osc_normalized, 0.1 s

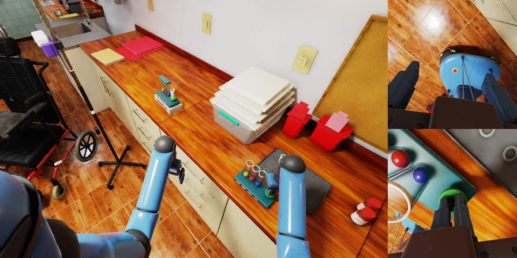R 543 -196 66, 7 2 -100, 30 -96 0, 10. L 476 237 82, 0 0 -100, 0 -100 0, 94. Base. Camera 103 23 829, 66 19 -72, 28 -96 0

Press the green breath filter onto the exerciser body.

[0.006, 0.002, 0.025, 0.000, 0.000, 0.000, 1.00, 0.000, 0.000, 0.000, 0.000, 0.000, 0.000, -1.00, 0.000, 0.000, 0.000]
